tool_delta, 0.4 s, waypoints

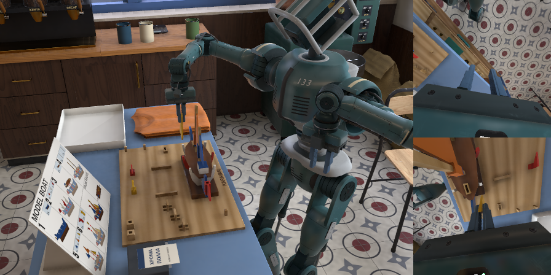R -107 744 1434, 2 100 -9, -98 0 -20, 5. L 310 655 968, 1 100 0, 74 0 -68, 32. Base. Camera 1809, -1 50 87, 100 1 0

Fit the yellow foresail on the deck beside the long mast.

R550459482501500500495 L500500500 B500500500
